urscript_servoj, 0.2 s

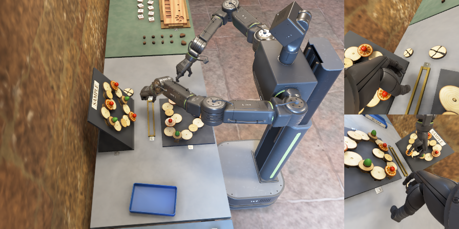R joints 82 77 -97 128 61 -46 30, 446 -238 102, 0 0 -100, 86 50 0, 41, tips 13 3 98, 13 76 99, 5 36 62, -8 34 56, -18 33 50. L joints 91 1 -107 57 83 -42 31, 635 -100 108, -1 0 -100, -82 57 1, 30, tips 13 -18 104, 20 -60 106, 5 -61 105, -9 -33 56, -18 -33 50. Torso joints 696. Base. Camera 598 868 1259, -5 -60 -80, -100 7 1
servoj([1.4365, 1.3409, -1.6981, 2.2265, 1.0716, -0.8007, 0.5269]) # right
rq_move(125) # right
set_thumb([0.013, 0.003, 0.098]) # right
set_index([0.013, 0.076, 0.099]) # right
set_middle([0.005, 0.036, 0.062]) # right
set_ring([-0.008, 0.034, 0.056]) # right
set_little([-0.018, 0.033, 0.050]) # right
servoj([1.5885, 0.0093, -1.8745, 1.0023, 1.4436, -0.7414, 0.5331]) # left
rq_move(160) # left
set_thumb([0.013, -0.018, 0.104]) # left
set_index([0.020, -0.060, 0.106]) # left
set_middle([0.005, -0.061, 0.105]) # left
set_ring([-0.009, -0.033, 0.056]) # left
set_little([-0.018, -0.033, 0.050]) # left
set_torso([0.696])
set_base([0.000, 0.000, 0.0000])

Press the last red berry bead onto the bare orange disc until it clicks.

servoj([1.4385, 1.3412, -1.6969, 2.2276, 1.0746, -0.8027, 0.5260]) # right
rq_move(123) # right
set_thumb([0.013, 0.002, 0.098]) # right
set_index([0.013, 0.076, 0.100]) # right
set_middle([0.005, 0.036, 0.061]) # right
set_ring([-0.008, 0.034, 0.055]) # right
set_little([-0.018, 0.033, 0.049]) # right
servoj([1.5779, -0.0021, -1.8838, 0.9590, 1.4672, -0.7236, 0.4919]) # left
set_index([0.020, -0.061, 0.105]) # left
set_little([-0.018, -0.033, 0.049]) # left
set_base([0.000, 0.000, 0.0001])
